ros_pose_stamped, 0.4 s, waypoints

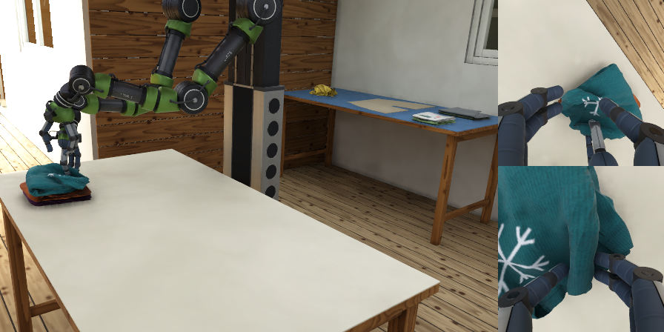R 608 -159 85, 0 0 -100, -69 -72 0, 30, tips 0 -24 145, 12 23 146, -12 23 147. L 687 -34 202, 10 0 -99, 60 -80 6, 44, tips 0 31 145, 12 -30 147, -12 -30 146. Base. Camera 1214 1415 609, -65 -70 -30, -74 67 3
right_pose: {position: {x: 0.6085, y: -0.1592, z: 0.0853}, orientation: {x: -0.928, y: 0.372, z: -0.001, w: 0.002}}
right_gripper: {position: 0.0303}
right_thumb: {thumb_x: 0.0000, thumb_y: -0.0241, thumb_z: 0.1454}
right_index: {index_x: 0.0115, index_y: 0.0234, index_z: 0.1465}
right_middle: {middle_x: -0.0115, middle_y: 0.0232, middle_z: 0.1466}
left_pose: {position: {x: 0.6867, y: -0.0342, z: 0.2024}, orientation: {x: 0.946, y: 0.318, z: 0.050, w: 0.017}}
left_gripper: {position: 0.0439}
left_thumb: {thumb_x: 0.0000, thumb_y: 0.0310, thumb_z: 0.1451}
left_index: {index_x: 0.0115, index_y: -0.0300, index_z: 0.1466}
left_middle: {middle_x: -0.0115, middle_y: -0.0302, middle_z: 0.1463}
base: {forward: 0.0000, left: 0.0000, turn_left: 0.000}

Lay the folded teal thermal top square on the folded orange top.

right_pose: {position: {x: 0.6081, y: -0.1595, z: 0.0853}, orientation: {x: -0.928, y: 0.373, z: -0.002, w: 0.002}}
right_gripper: {position: 0.0158}
right_thumb: {thumb_x: 0.0000, thumb_y: -0.0162, thumb_z: 0.1454}
right_index: {index_x: 0.0115, index_y: 0.0157, index_z: 0.1465}
right_middle: {middle_x: -0.0115, middle_y: 0.0154, middle_z: 0.1466}
left_pose: {position: {x: 0.6867, y: -0.0346, z: 0.2024}, orientation: {x: 0.949, y: 0.312, z: 0.047, w: 0.017}}
left_gripper: {position: 0.0435}
left_thumb: {thumb_x: 0.0000, thumb_y: 0.0311, thumb_z: 0.1450}
left_index: {index_x: 0.0115, index_y: -0.0301, index_z: 0.1465}
left_middle: {middle_x: -0.0115, middle_y: -0.0306, middle_z: 0.1462}
base: {forward: 0.0000, left: -0.0001, turn_left: 0.000}
